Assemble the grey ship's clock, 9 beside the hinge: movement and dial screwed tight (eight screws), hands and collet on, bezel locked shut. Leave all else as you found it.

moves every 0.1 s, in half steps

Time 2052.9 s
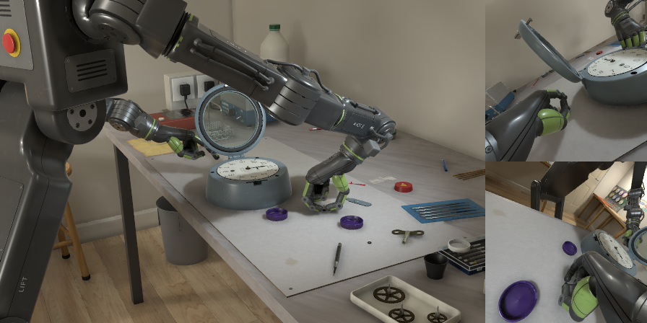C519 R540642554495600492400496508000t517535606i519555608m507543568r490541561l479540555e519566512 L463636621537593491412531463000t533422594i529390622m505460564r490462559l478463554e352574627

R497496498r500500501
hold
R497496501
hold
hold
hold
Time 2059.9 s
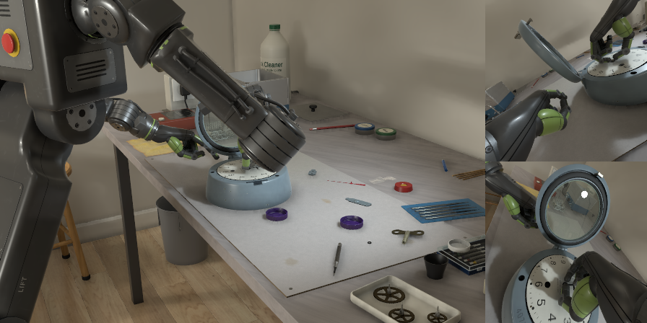C519 R499626588492600504519497598000t517535606i519555608m507543568r490541562l479540556e509578486 L463636621537593491412531463000t533422594i529390622m505460564r490462559l478463554e353574627

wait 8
Rt500501500i500499500
Rt500499500i500499500
Rt500498500i500502500
Rt500497500i500504500
Rt500499500i499506500m500500502r500500501l500500501
Rm500500504r500500502l500500502
Rm500500504
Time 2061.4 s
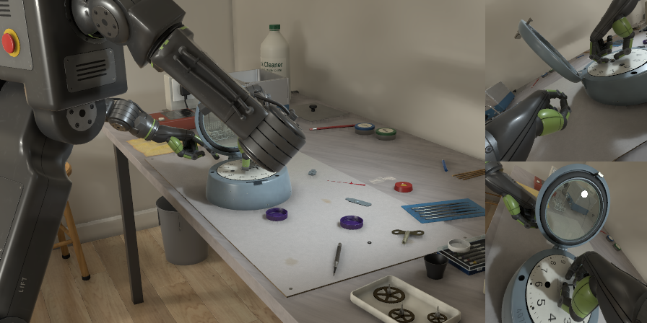C519 R499627588492600504519497598004t517533606i518560608m507543571r490541563l479540557e509578486 L463636621537593491412531463000t533422594i529390622m505460564r490462559l478463554e353574627

Rr500500502l500500502
Rm499500502
Rr500499501l500499501
Rr500499501
Rr500499501l500499501
hold
R498496499r500500501
R498492499497496501500
R501490498497494498500
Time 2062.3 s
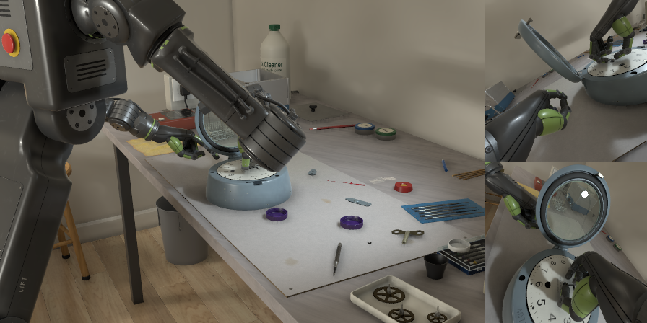C519 R499626588492600503518498598004t517533606i518561608m506543574r490540566l478539560e510577486 L463636621537593491412531463000t533422594i529390622m505460564r490462559l478463554e353574627

R502494497497498493500
R501496496497500493500
hold
R498498499
hold
hold
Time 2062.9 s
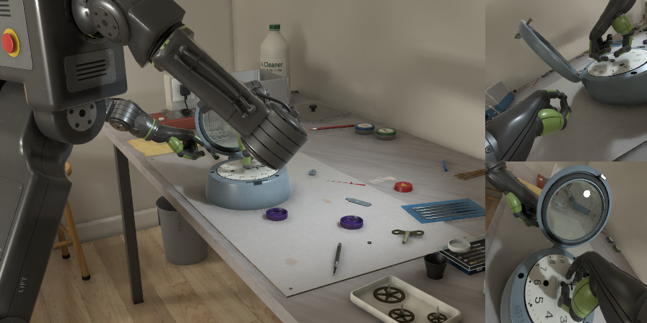C519 R500625587496600502517499599004t517533606i518561608m506543574r490540566l478539560e510577487 L463636621537593491412531463000t533422594i529390622m505460564r490462559l478463554e353574627

hold
Rt501504501i501495500
hold
Ri500495500
Rt500502500i500495500
Ri501495500
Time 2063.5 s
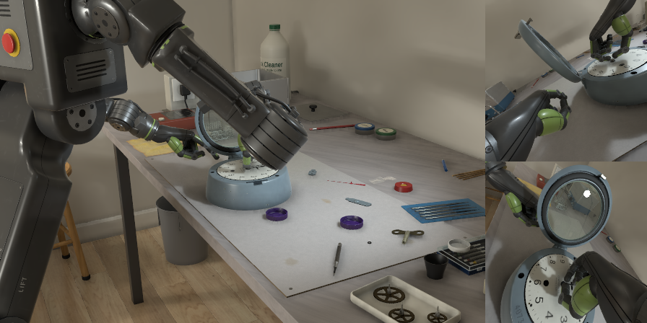C519 R500625587496600502517499599000t518538607i519554609m506543574r490540566l478539560e510577487 L463636621537593491412531463000t533422594i529390622m505460564r490462559l478463554e353574627

Rt500502499
Rt500504500
hold
Rt500504500
Rt500502498i500496497m500500499r500500499l501500499
Rm500500497r500500497l501501498
Ri500496498l501500497
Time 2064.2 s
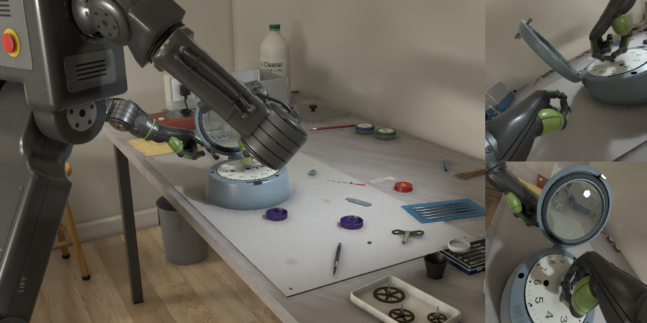C519 R500625587496600502517499599000t517540606i519552608m506543572r490540565l479539559e510577487 L463636621537593491412531463000t533422594i529390622m505460564r490462559l478463554e353574627

Rm500500497r500500497
Rl500500498
Rm500501498r500501498
Rl500501499
Rl500501499
hold
Rt500501499i500500499m500499501r500500501l500500501
Rt500499500i500504500m500499503r500499503
Rt500498500i499506500m500499504r500499505l500500502
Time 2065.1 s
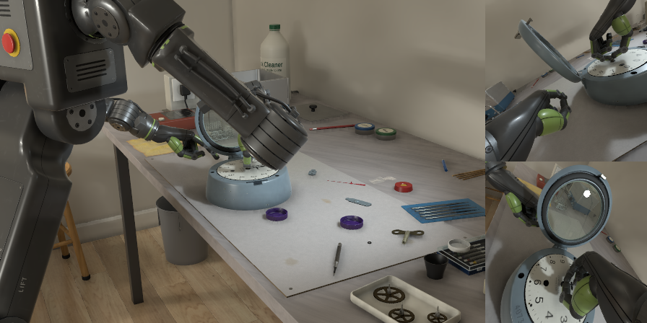C519 R500625587496600502517499599000t517539606i519553608m506543571r490540563l478540556e510577487 L463636621537593491412531463000t533422594i529390622m505460564r490462559l478463554e353574627

Rr500499503l500500502
Rm500500502r500500502
Rm500501502l500500502
hold
Rl501499501
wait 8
R498500496
hold
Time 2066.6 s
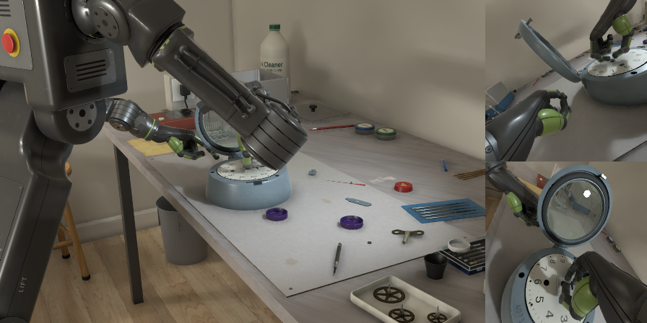C519 R500626587496600502517499599000t517538606i518557608m506544574r491540566l479539559e510577487 L463636621537593491412531463000t533422594i529390622m505460564r490462559l478463554e353574627

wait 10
Rt500501499i500499499
Rt501504498i501496498m500500498r499500498l500500499
Rt500501499i500498499m500500499r499500500l499500500
Rt501504498i501496498m500500498r500500498l500500499
Rt500498502i500502501m500500501r500500501l500500501
hold
Rm500500502
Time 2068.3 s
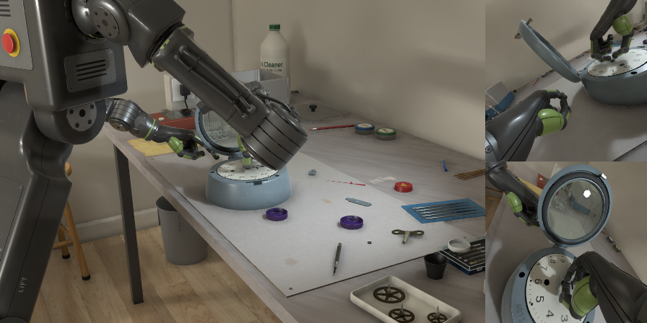C519 R500626587496600502517499599000t518538606i519557608m506544574r490540566l478539560e510577487 L463636621537593491412531463000t533422594i529390622m505460564r490462559l478463554e353574627

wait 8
R497498501
hold
hold
hold
hold
hold
R498500499
hold
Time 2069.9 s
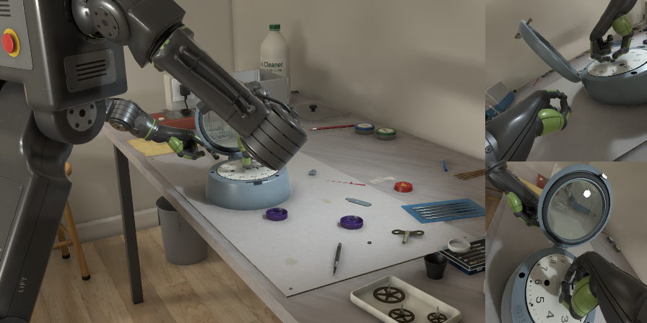C519 R499626587496600502517499599000t518538607i519557608m506544574r490540566l478539560e510577487 L463636621537593491412531463000t533422594i529390622m505460564r490462559l478463554e353574627

R497500498
hold
hold
R498500499
hold
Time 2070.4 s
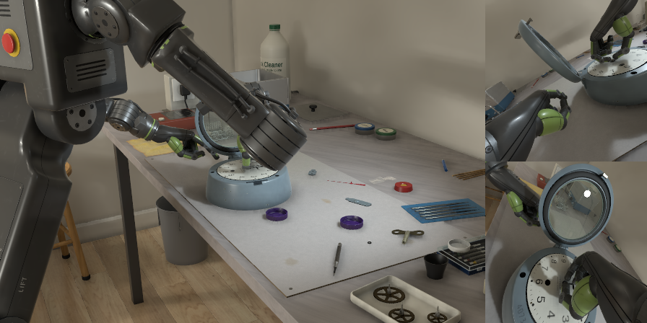C519 R499626587496600502517499599000t518538606i519557608m506544574r490540566l478539560e510577487 L463636621537593491412531463000t533422594i529390622m505460564r490462559l478463554e353574627

hold
R498498499
hold
hold
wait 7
R500496500
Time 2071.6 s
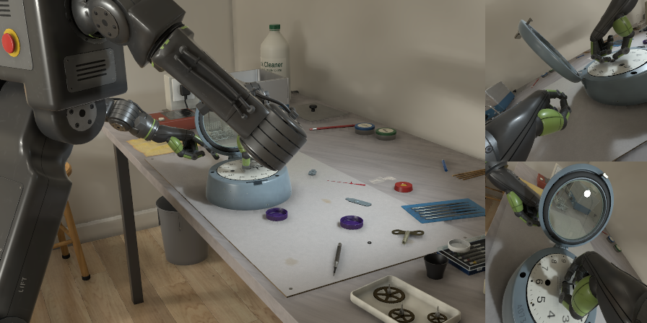C519 R499626587496600502517499599000t518538606i519557608m506544574r490540566l478539560e510577487 L463636621537593491412531463000t533422594i529390622m505460564r490462559l478463554e353574627

hold
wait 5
Rt500505500i500496500
hold
Ri500496500
R498498499t500501498i500500499m500500499r500500499
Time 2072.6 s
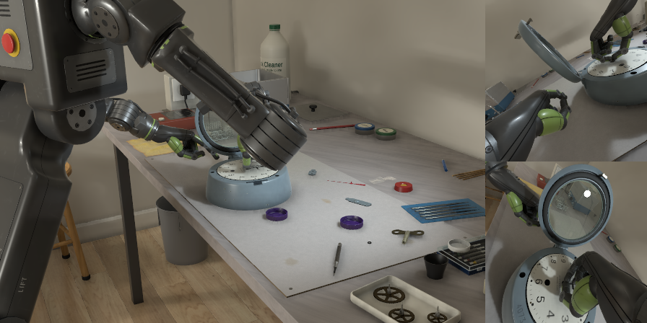C519 R499626587496600502517499599000t517540607i519553608m506544574r490540566l478539560e510577487 L463636621537593491412531463000t533422594i529390622m505460564r490462559l478463554e353574627

Rt500501498m500500497r500501498l501500498
Rt500503498i500499499r500500497l501500497
Rm500500497r500500497
Rm500500498l500501498
Rm500500498r500501498
Rr500501499
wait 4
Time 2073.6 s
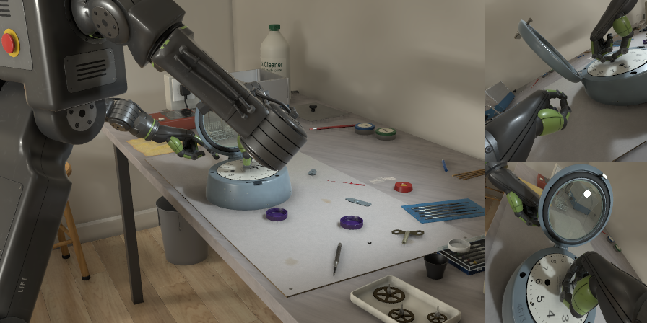C519 R499626587496600502517499599000t517540607i519553607m507544569r490541562l479540556e510577487 L463636621537593491412531463000t533422594i529390622m505460564r490462559l478463554e353574627

hold
R500496500t501502499
R501494498t501498499i500504500m500500502r500500502l500499501
Rt500494500i499507501l500500502
R497496498t500492501i499508501m500500502r500500502l500500502
Rt500494500m500500502r500500502l500500502
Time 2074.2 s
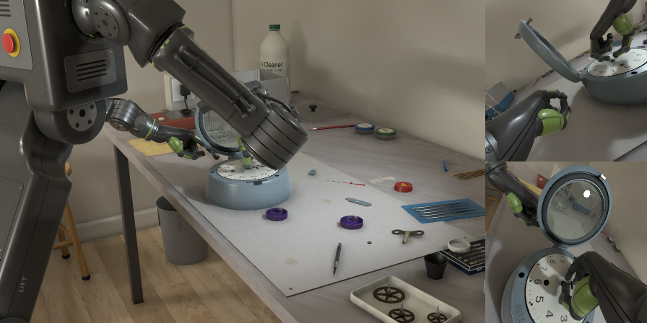C519 R499625587496600502517499599001t518536606i518560608m507544571r490541564l478540558e510577487 L463636621537593491412531463000t533422594i529390622m505460564r490462559l478463554e353574627

R498498499t500497500m500500502r500500502
Rm500500502
Rr500499501
Rl501499501
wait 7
Rt500505500i500495500
hold
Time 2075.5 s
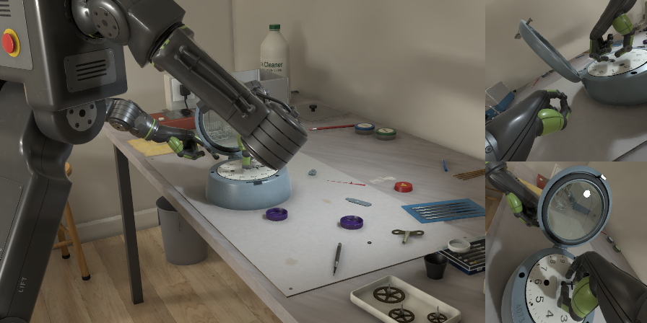C519 R499625587496600502517499599004t518534606i518561608m507544574r490540566l479539560e510577487 L463636621537593491412531463000t533422594i529390622m505460564r490462559l478463554e353574627

Ri501495500
hold
hold
Rt500498499i500498499
Rt501503497i501494496m500500498r500501498l500501498
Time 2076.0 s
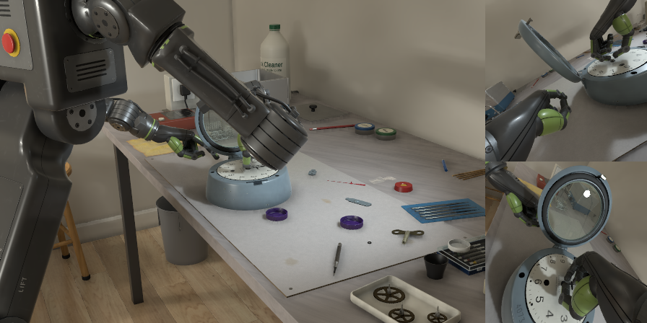C519 R499625587496600502517499599000t518537606i519555608m507544574r490540566l479539560e510577487 L463636621537593491412531463000t533422594i529390622m505460564r490462559l478463554e353574627

Rt500500499i500498499m499500500r500501500l500500499
Rt501505498i501496498m500500498r500500498l500500498
Rt499500502i499504502m500500502r500500501l500500501
hold
hold
Rt500499500
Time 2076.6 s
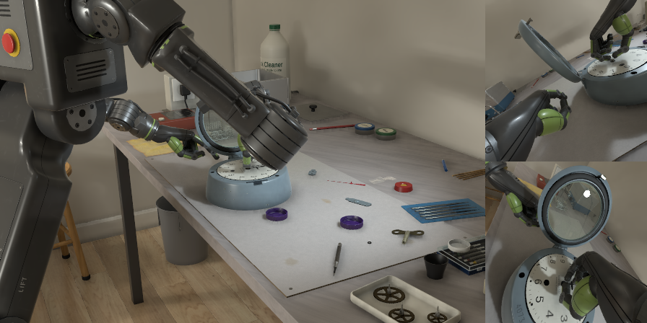C519 R499625587496600502517499599000t517538606i519556608m506544575r490540566l479539559e510577487 L463636621537593491412531463000t533422594i529390622m505460564r490462559l478463554e353574627

hold
hold
hold
hold
R497500498
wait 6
R499498502
R499500502
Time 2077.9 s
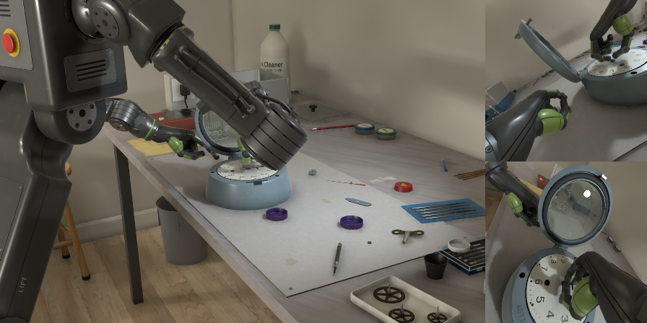C519 R499626587496600502517499599000t517538606i519556608m506544575r490540566l479539559e510577487 L463636621537593491412531463000t533422594i529390622m505460564r490462559l478463554e353574627

hold
hold
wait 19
R499500497
hold
R498500499
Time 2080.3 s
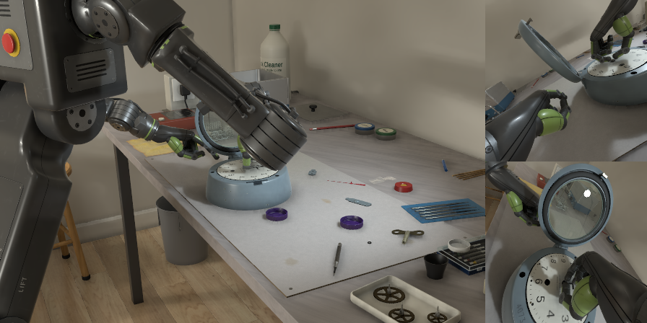C519 R499626587496600502517499599000t517538606i519556608m506544575r490540566l479539559e510577487 L463636621537593491412531463000t533422594i529390622m505460564r490462559l478463554e353574627

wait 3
R498500499
hold
hold
R498498499
Rt500500501
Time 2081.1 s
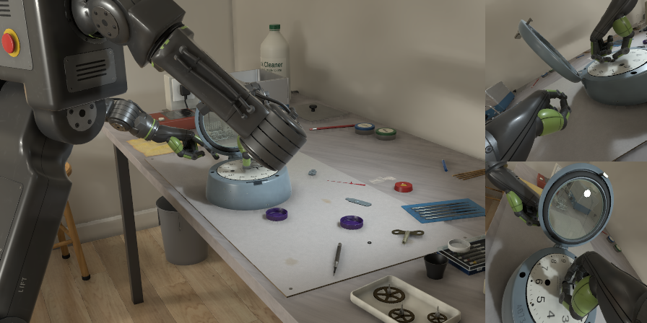C519 R499626587496600502517499599000t517538606i519556608m506544575r490540566l479539559e510577487 L463636621537593491412531463000t533422594i529390622m505460564r490462559l478463554e353574627

hold
hold
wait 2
Rt501500500
hold
hold
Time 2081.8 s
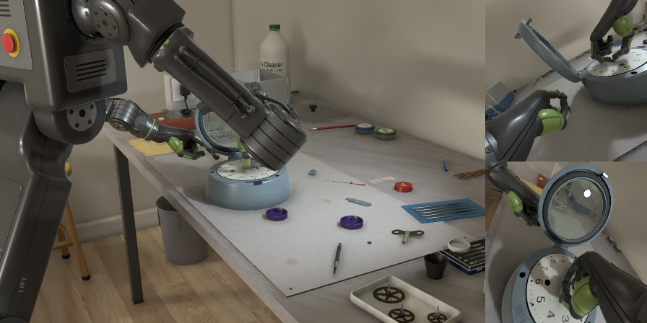C519 R499626587496600502517499599000t518538606i519556608m506544575r490540566l479539559e510577487 L463636621537593491412531463000t533422594i529390622m505460564r490462559l478463554e353574627

Rt500499500
hold
hold
R498502499
hold
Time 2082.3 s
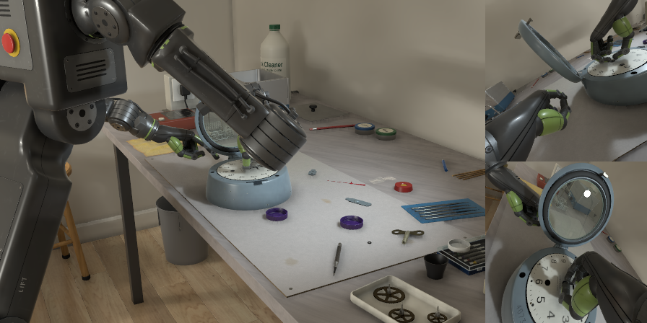C519 R499626587496600502517499599000t518538606i519556608m506544575r490540566l479539559e510577487 L463636621537593491412531463000t533422594i529390622m505460564r490462559l478463554e353574627

R497504498t500500501
Rt500499501
Rt500502499i500497499m500500499r500500499
Rt501504498i501496498m500500497r500500497l500500498
R499504497i501495498
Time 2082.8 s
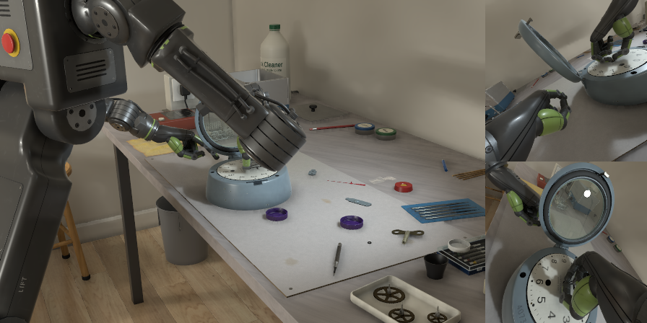C519 R499627587496600502517499599000t517539605i519555607m507544573r490541564l478539558e510578487 L463636621537593491412531463000t533422594i529390622m505460564r490462559l478463554e353574627

Rt501504498m500500497r500500497l501500497
Rt501504499m500500497r500500497
Rm500500497r500500497l501501498
R499504497t501503499m500500497r500500497l500501498
R498510499i500497499m500500497r500500497l500500498
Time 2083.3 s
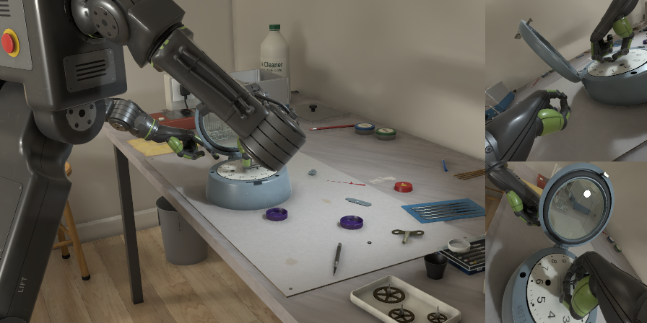C519 R499627587496600502517499599000t517539605i519554607m507544568r490540560l479540555e510577487 L463636621537593491412531463000t533422594i529390622m505460564r490462559l478463554e353574627

R498512499t501502499i500498499m500500497l500500498
R498514496m500500497r500501498l500501498
R498514496498500499500t501504499i500497499
R498514496t502506499i501495499m500501498l500501499
R498516496t502509497i502493497r499501499l500501499
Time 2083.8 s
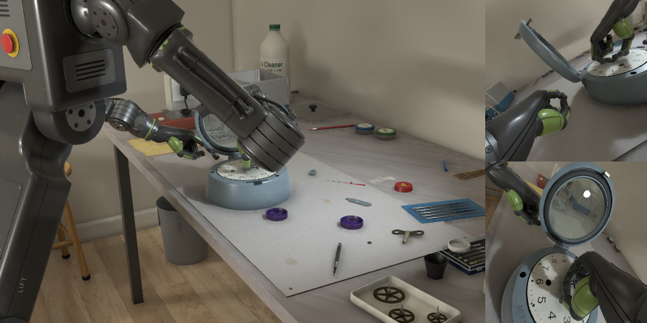C519 R499627587496600503517498599000t517538604i519554606m507545564r490541557l478541552e509578487 L463635621537593491412531463000t533422594i529390622m505460564r490462559l478463554e353574627

Rt502510497i502492497m500501499
Rm500500499
Ri499493497r500501499l500500499
hold
R497518498t501508497
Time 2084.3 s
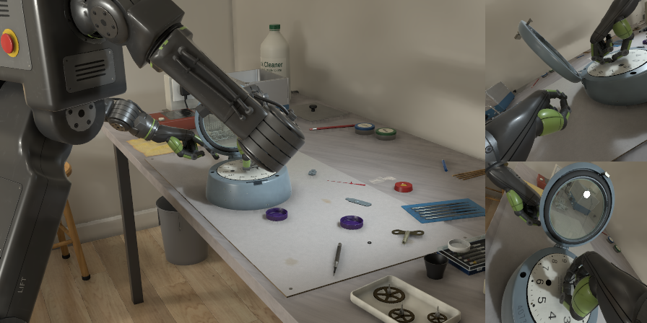C519 R499627587496600503517498599000t516539604i519554606m507545563r490543556l478542551e509578487 L463635621537593491412531463000t533422594i529390622m505460564r490462559l478463554e353574627

Rt502508497i501493497
hold
hold
Rt503509497i501493497
R500500500500500500500t502509497
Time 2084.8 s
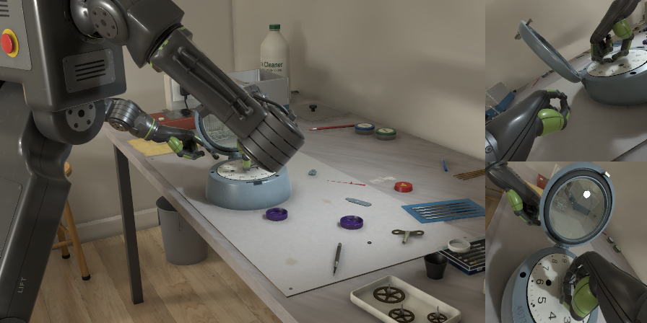C519 R499627587496600503517498599000t516538604i520554606m507545563r490543556l478542551e509578487 L463635621537593491412531463000t533422594i529390622m505460564r490462559l478463554e353574627

Rt501504499i500497499
R498502499497500501500t500499499i500500499
Rt500497499i500503499
Rt500497501i500503500
Rt500497501
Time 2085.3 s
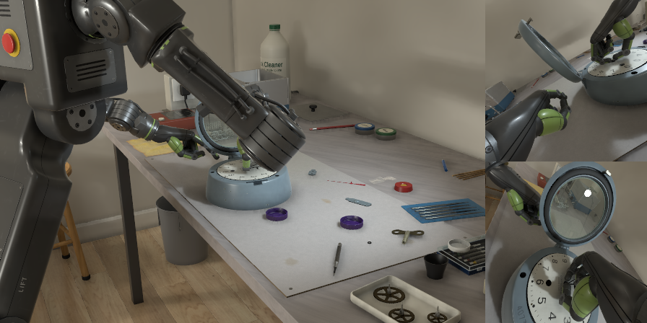C519 R499627587496600502516499599000t516537603i520556605m507545563r490543556l478542551e509578487 L463636621537593491412531463000t533422594i529390622m505460564r490462559l478463554e353574627

R498500496
hold
Rt500498501
Rt500497501
R501494498
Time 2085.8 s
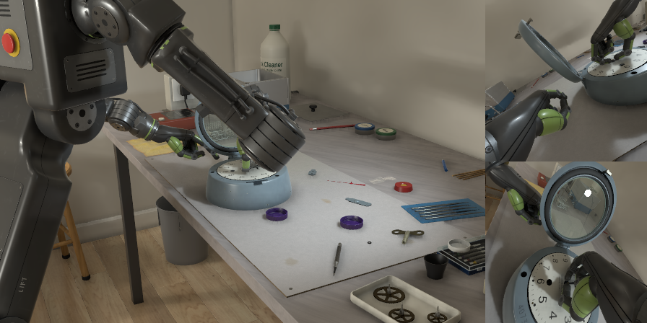C519 R499628587496600501516499599001t516535604i520557606m507545563r490543556l478542551e509578487 L463636621537593491412531463000t533422594i529390622m505460564r490462559l478463554e353574627

R503488499t500499501i500502500m500500502r500499501l500499501
R503482499t500500501i499503501m500499505r500499504l500500502
R502478501t500501501m500499504r500499504l500500502
R502474504r500500502l500500501
R501480498t501500501i500501500m500500503r500500502l500500501
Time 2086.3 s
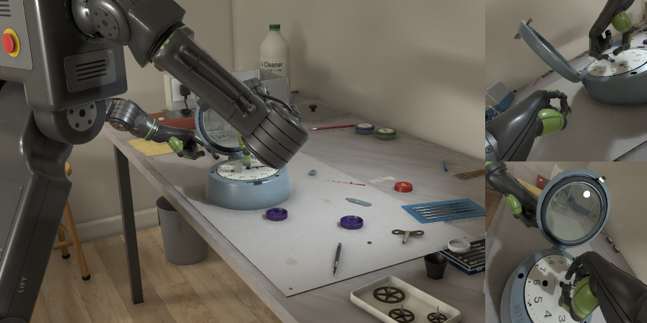C519 R500624587496600502516499599002t516535605i519560607m507544567r490541560l478541553e511577487 L463636621537593491412531463000t533422594i529390622m505460564r490462559l478463554e353574627

R501488498t501499501m500500505l501498503
Rm500500505r500500502l501499503
Rr500500502l500500503
Rt500499500i499501500m500500502r500500502l500500503
Rr500500502l500500502
Rr500500502
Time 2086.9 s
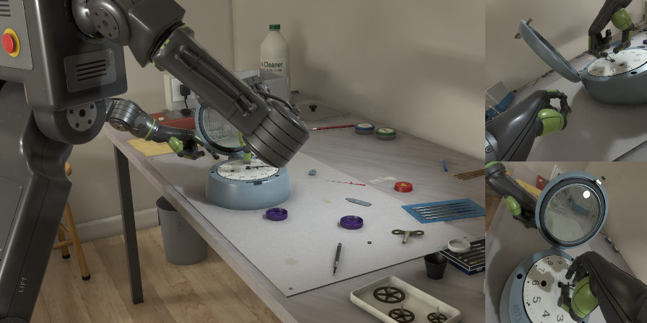C519 R500623587496600501516499599004t517533606i518561607m507543574r490541564l478540558e511576487 L463636621537593491412531463000t533422594i529390622m505460564r490462559l478463554e353574627

Rl501500501
Rr500499501
Rr500499501
Rr500499501l500499501
hold
Ri500499501
R498502499500498500500t500502500i500498500
R496510499502494501500t500500501i500499500
R494516501503492502500
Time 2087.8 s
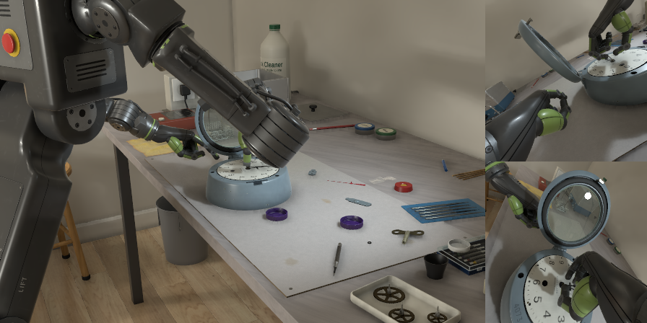C519 R500624587495600502514499599003t517534606i518560608m507544574r490540566l478539560e511576487 L463636621537593491412531463000t533422594i529390622m505460564r490462559l478463554e353574627

R496516499
R497512498502496501500
R498508499
R498504499
hold
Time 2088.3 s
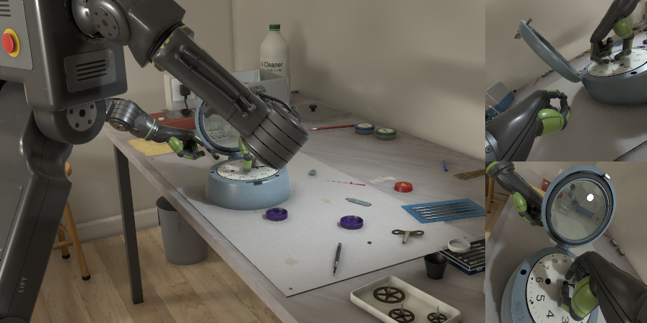C519 R499627587494600503511498599004t517533607i518560608m507544574r490540566l478539560e510577486 L463636621537593491412531463000t533422594i529390622m505460564r490462559l478463554e353574627

hold
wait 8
R498496499
R499492497
hold
hold
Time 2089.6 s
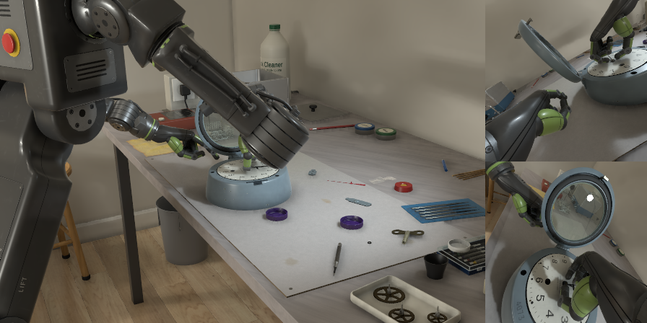C519 R499627587494600503511498599004t517533607i518560608m507544574r490540566l478539560e511576486 L463636621537593491412531463000t533422594i529390622m505460564r490462559l478463554e353574627

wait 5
Rt500504500i500495500
hold
Ri500495500
Rt500502500i501495500
Rt500502500i501495500
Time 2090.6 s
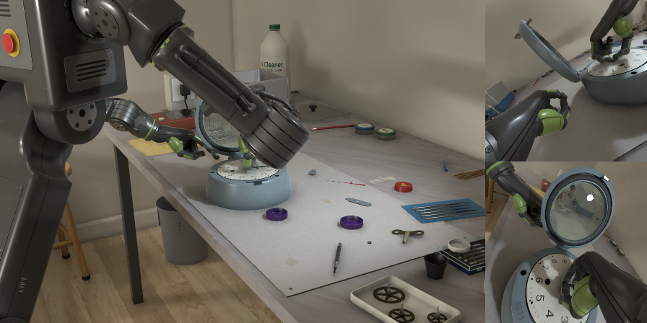C519 R499626587494600503511497599000t517537607i519555609m507544574r490540566l478539560e511576486 L463636621537593491412531463000t533422594i529390622m505460564r490462559l478463554e353574627

R498498499t500498499i500499499
Rt500500497i500497497m500500499r500500499l501500499
Rt501501498m500500497r500500497l501500497
Rt501503499i501496498
Rm500500497r500500497l500500497
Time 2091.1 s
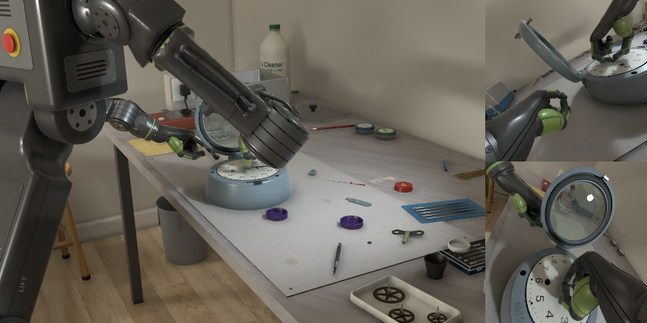C519 R499627587494600503511498599000t518537606i519554608m507544571r490540563l479539557e511576486 L463636621537593491412531463000t533422594i529390622m505460564r490462559l478463554e353574627

Rt500503499i501496498m500500497r500500497
Rm500500497l500500498
Rm500500497r500500497l501501498
Rm500500497r500501498l501501498
hold
Rm500501498r500501499l500501499
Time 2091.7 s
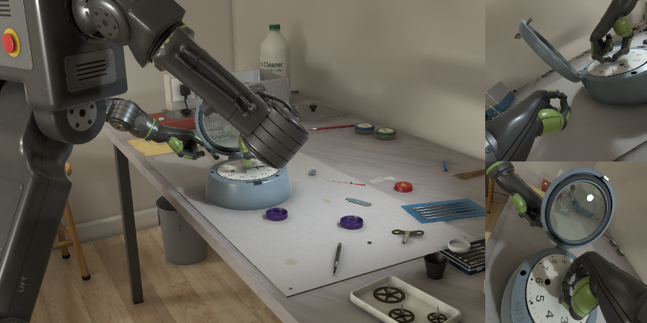C519 R499627587494600503511498599000t518537606i519554608m507544565r491541559l479541553e511576486 L463636621537593491412531463000t533422594i529390622m505460564r490462559l478463554e353574627

hold
hold
Rr499501499l500500499
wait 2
Rt500501499i500498499
Rt500499500i500499500
Rt500498500i500502500r501500500l500500501
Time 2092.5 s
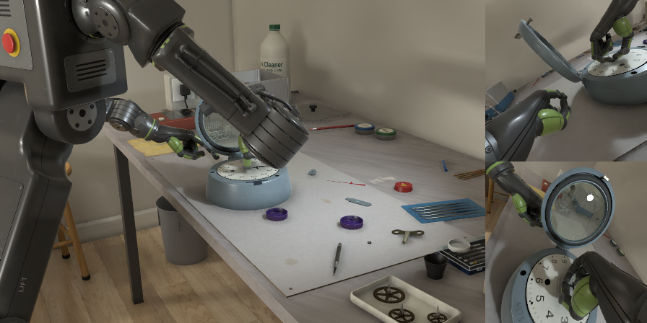C519 R499626587494600503511498599000t518537606i519554608m507545565r490542558l478541552e511576486 L463636621537593491412531463000t533422594i529390622m505460564r490462559l478463554e353574627

Rt500496501i500504500
Rt500497500
Rt500499500i499504500m500500501r500499501
Rm500499505r499499504l501498503
Rm500499507l500499504
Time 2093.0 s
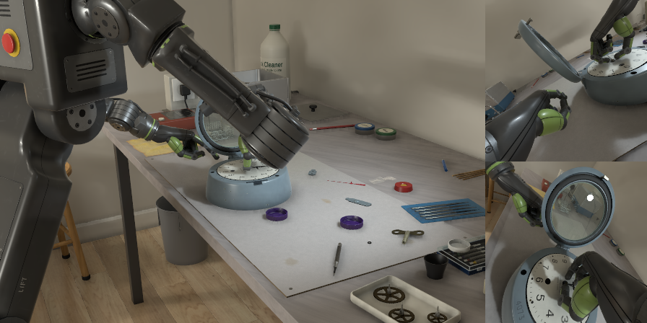C519 R499627587494600503511498599003t518534606i518560608m507544568r490541560l479540555e511576486 L463636621537593491412531463000t533422594i529390622m505460564r490462559l478463554e353574627

hold
Rm499499503r500500502l500500503
Rm499500502r500500502
Rm500500502r500500502
Rr500500502l501500501
Rr500500502
Rm500500501
Rr500500501
hold
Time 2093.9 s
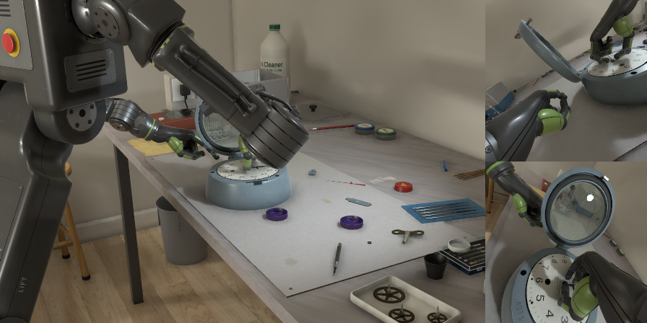C519 R499627587494600503511498599002t518534606i518560608m507543574r490541565l479540559e511576486 L463636621537593491412531463000t533422594i529390622m505460564r490462559l478463554e353574627

R498496499498500499500
R500490500
R500490500498500499500
hold
R498496499
hold
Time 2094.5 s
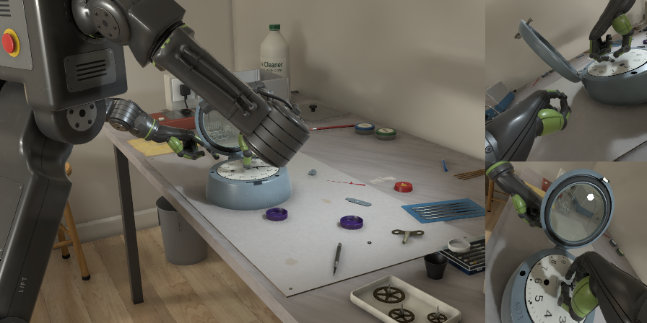C519 R499625587495600502511499599002t518534606i518560608m507543574r490541566l479540559e511576487 L463636621537593491412531463000t533422594i529390622m505460564r490462559l478463554e353574627

hold
R498498499
hold
Rt500504500i501495500
hold
Ri501495500
Rt500502500i500495500
hold
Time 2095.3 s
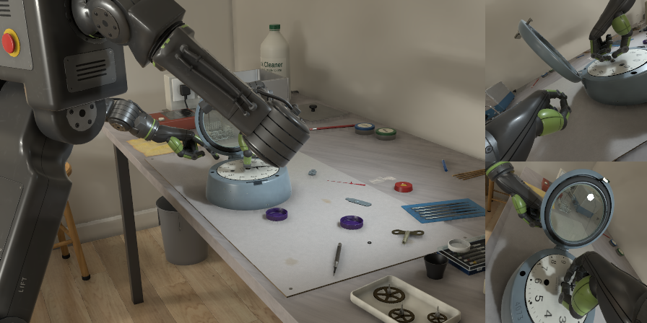C519 R499625587495600502511499599000t518538606i519554608m507543574r490541566l479540559e511576487 L463636621537593491412531463000t533422594i529390622m505460564r490462559l478463554e353574627

Rt500498500i500499500
Rt500501499i501497498m500500499r500500499l500500499
Rm500500497r500500497l500500498
Rl500500497
Rm500500497r500500497
Rm500500497r500501498l500500498
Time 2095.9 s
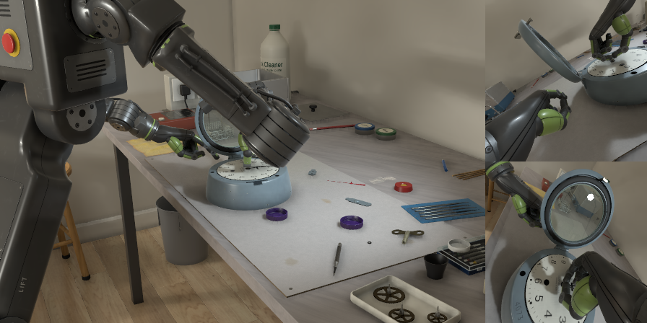C519 R499625587495600502511499599000t518538606i520551607m507543571r490540562l479540556e511576487 L463636621537593491412531463000t533422594i529390622m505460564r490462559l478463554e353574627

hold
Rm500501498
Ri500498499r500500499
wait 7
R498500499
hold
R498500499
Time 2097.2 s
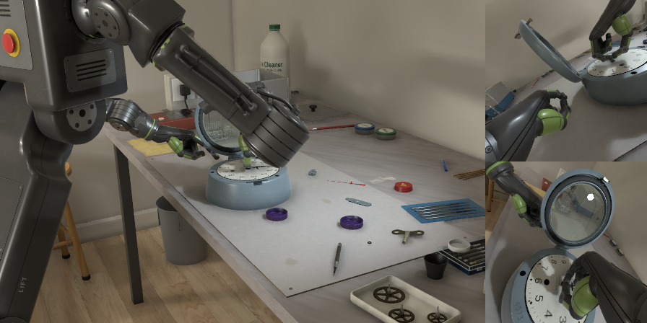C519 R499626587495600502511499599000t518538606i519550607m507544568r490541561l478540555e511576487 L463636621537593491412531463000t533422594i529390622m505460564r490462559l478463554e353574627

R498500499
hold
hold
R498500499
hold
